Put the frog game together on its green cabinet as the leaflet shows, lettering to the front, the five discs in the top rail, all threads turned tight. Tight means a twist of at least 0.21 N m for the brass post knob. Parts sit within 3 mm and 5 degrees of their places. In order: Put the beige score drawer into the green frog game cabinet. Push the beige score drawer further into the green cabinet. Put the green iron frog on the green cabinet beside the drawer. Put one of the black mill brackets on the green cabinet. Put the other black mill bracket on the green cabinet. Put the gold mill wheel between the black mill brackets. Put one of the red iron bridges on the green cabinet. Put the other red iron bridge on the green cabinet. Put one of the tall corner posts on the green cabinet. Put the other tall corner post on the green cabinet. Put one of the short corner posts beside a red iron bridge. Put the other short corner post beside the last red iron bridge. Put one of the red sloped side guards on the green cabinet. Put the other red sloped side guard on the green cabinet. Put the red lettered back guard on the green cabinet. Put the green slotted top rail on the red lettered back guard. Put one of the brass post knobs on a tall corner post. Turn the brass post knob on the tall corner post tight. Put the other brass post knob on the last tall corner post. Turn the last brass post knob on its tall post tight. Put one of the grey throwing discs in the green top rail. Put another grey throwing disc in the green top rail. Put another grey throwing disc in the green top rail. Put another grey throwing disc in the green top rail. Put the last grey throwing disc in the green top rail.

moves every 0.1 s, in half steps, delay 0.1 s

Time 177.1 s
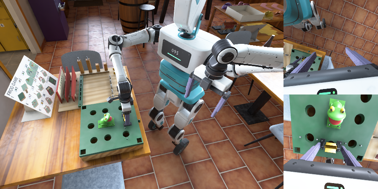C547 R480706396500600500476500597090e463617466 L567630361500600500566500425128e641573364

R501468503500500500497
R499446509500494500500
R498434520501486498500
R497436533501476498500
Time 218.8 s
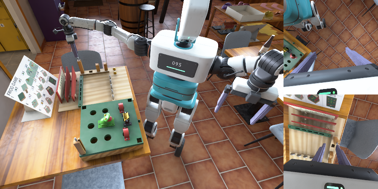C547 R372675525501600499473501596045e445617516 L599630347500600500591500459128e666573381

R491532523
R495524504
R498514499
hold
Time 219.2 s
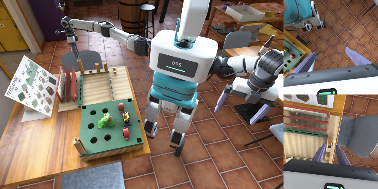C547 R370682530501600500476500597045e444619515 L599630347500600500591500459128e666573381

hold
hold
hold
R500510500
R501524498
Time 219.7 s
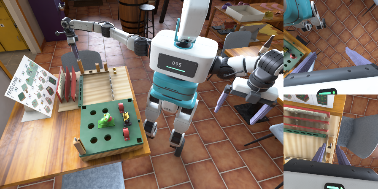C547 R370683530500600500476500597045e444619515 L599630347500600500591500459128e665573381

R503538499
R500550500
R500556500
R500554500
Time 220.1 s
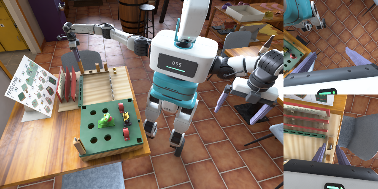C547 R370693529500600500476500597045e444622515 L599630347500600500591500459128e665573381

R500546500
R500536500e502520497
R500526500
R500518500
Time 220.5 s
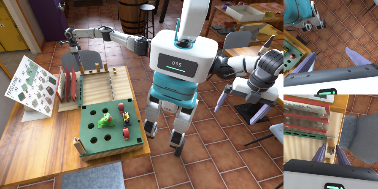C547 R371702530500600500476500597045e443626514 L599630347500600500591500459128e666573381

R500510500
R500502500
hold
R500500500500500500460
R500500500500500500460
R500500500500500500460
hold
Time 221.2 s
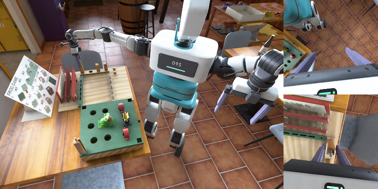C547 R370703529500600500476500597045e443627514 L599630347500600500591500459128e666573381

hold
R500500500500500500472
hold
hold
R500486500
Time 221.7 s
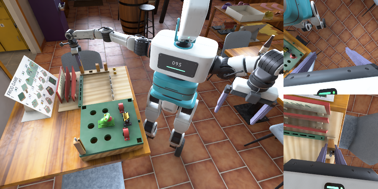C547 R371703529500600500476500597027e443627514 L599630347500600500591500459128e666573381

R500470500
R503460490500504500500
R507454476500512500500
R513448454500522500500
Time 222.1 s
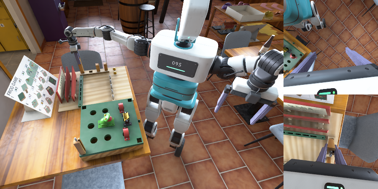C547 R371695527500600500480500598027e445623517 L599630347500600500591500459128e665573381

R520444433500532500500
R525446422500536500500e520492521
R527452418498538499500e514500512
R527458414498538499500e504500505
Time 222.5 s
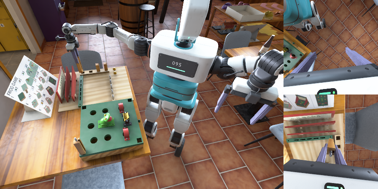C547 R376683511499600501506499600027e450621522 L599630347500600500591500459128e665573381

R529464410498538499500
R531470407498538499500
R532472405498538499500
R529474401498538499500
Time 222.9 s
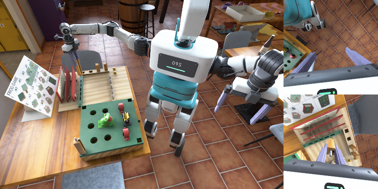C547 R382676490499600501535499594027e450620521 L599630347500600500591500459128e665573381

R531478398498538499500e480502479
R533482399498538499500e476506474
R533484399498538499500e471502470
R533486399498538499500e468500463
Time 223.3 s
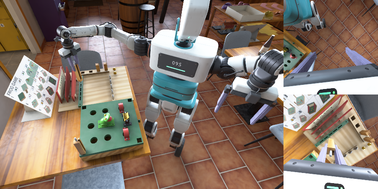C547 R389671468500600500560500580027e445620516 L599630347500600500591500459128e666573381

R532488401498538499500
R531494402498538499500
R533500403500538500500
R532506405500538500500
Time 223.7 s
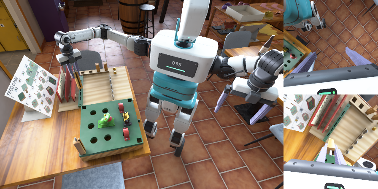C547 R397670446500600501581500559027e437619506 L599630347500600500591500459128e666573381

R530512409498538499500
R530522413498538499500
R527530418500536500500
R521538431500530500500
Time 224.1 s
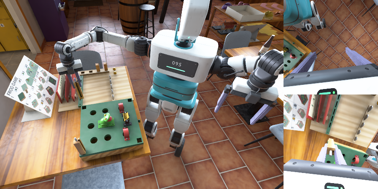C547 R403674426500600501594500534027e431618494 L599630347500600500591500459128e666573381

R516540449498524499500
R509532473
R502522492
R500512500
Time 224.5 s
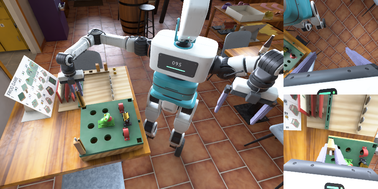C547 R405682419500600500597500524027e429619490 L599630347500600500591500459128e666573381

R501506503
hold
R500500500
hold
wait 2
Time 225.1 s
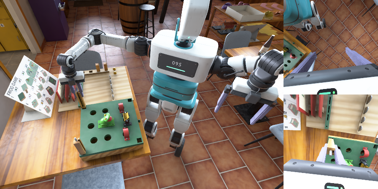C547 R405683419500600500597500524027e429619490 L599630347500600500591500459128e666573381

R500502500499502502500
R500506500
R499510502
R500508500
R500508500
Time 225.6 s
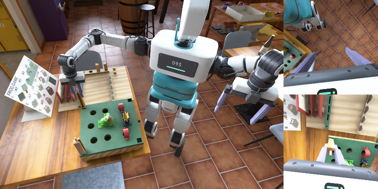C547 R405684419500600500597500523027e429619490 L599630347500600500591500459128e666573381

R500512500
R500516500
R500522500
R498526499
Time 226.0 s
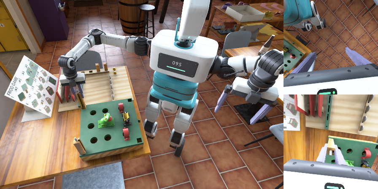C547 R405687419500600500597500523027e429619490 L600630347500600500591500459128e666573381

R498516499
R500508500
hold
hold
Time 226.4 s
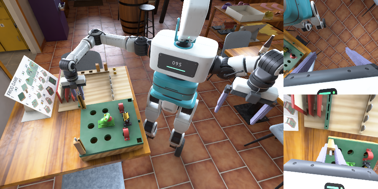C547 R405690419500600500597500523027e429619490 L599630347500600500591500459128e666573381

hold
R500502500500500500515
hold
hold
hold
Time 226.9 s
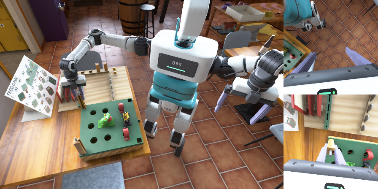C547 R405690419500600500597500523042e429619490 L599630347500600500591500459128e666573381

hold
hold
hold
hold
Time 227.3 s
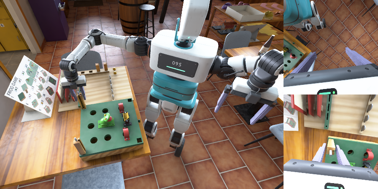C547 R405690419500600500597500523042e429619490 L599630347500600500591500459128e666573381

R498486499
R498468499
R500444500
R500424500
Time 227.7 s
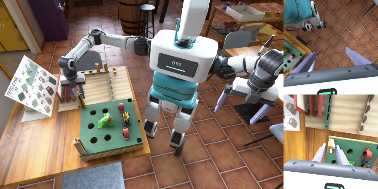C547 R405683419500600500597500523042e429619490 L599630347500600500591500459128e666573381

R500422500
R500432500
R500452500500500500500
R500472500
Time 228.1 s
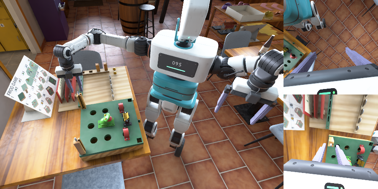C547 R405668419500600499597501523042e429618489 L599630347500600500591500459128e666573381

R500488500
hold
hold
B499500500
B492500501
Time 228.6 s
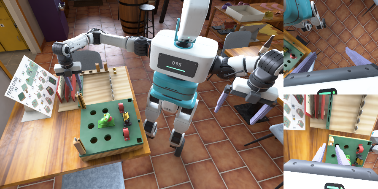C547 R405667419500600499597500523042e429618488 L599630347500600500591500459128e666573382

B479500504
R502498504 B465500507
B453500509
B445499511
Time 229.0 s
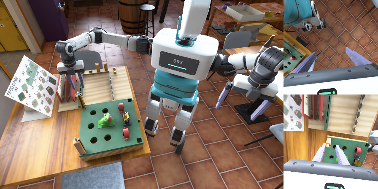C547 R410667426500600500597500525042e434618499 L605630358500600500592500461128e672573396

B443499512
B445499511
B450500510
B460500508
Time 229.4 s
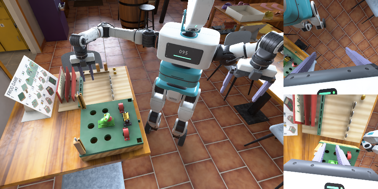C547 R421667445500600499596501528042e442618517 L618630383500600500593500464128e684573423

B473500505
B487500502
hold
hold
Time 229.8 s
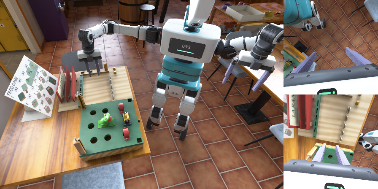C547 R425667452500600499596501529042e444618523 L624630393500600499594500465128e688573431

hold
hold
hold
hold
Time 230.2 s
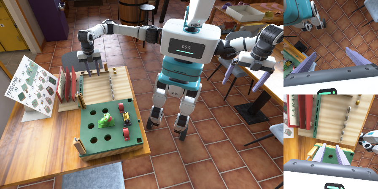C547 R425667452500600499596501529042e444618522 L623630393500600500594500465128e687573431

R498506511
R498514527
R497526549
R495536569
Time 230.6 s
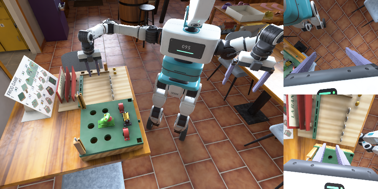C547 R425669456500600499596501530042e446618529 L623630393500600500594500465128e687573431

R494544582
R493546588
R494546591
R495544592e545500570
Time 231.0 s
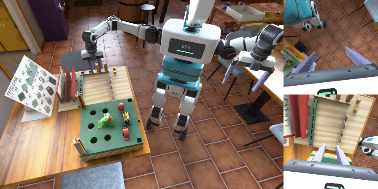C547 R423679474500600499596501529042e454617546 L623630393500600500594500465128e687573431

R494540594e548502565
R493534595500502500503e549500559
R496526599
R496518599503504499500
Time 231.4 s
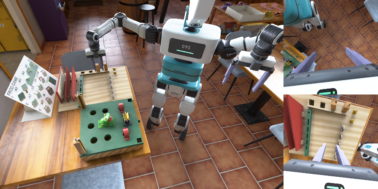C547 R422687496500600499596500529042e466617560 L623630393500600500594500465128e687573431

R496512602503506499500
R496512602e555498541
R497516600500504500500e556508539
R497520600e551506532
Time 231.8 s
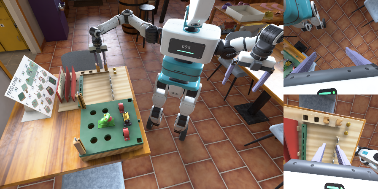C547 R422691518500600500597500526045e479617569 L623630393500600500594500465128e687573431

R498528596e545504526
R498534587502502501500
R498538563
R499542541
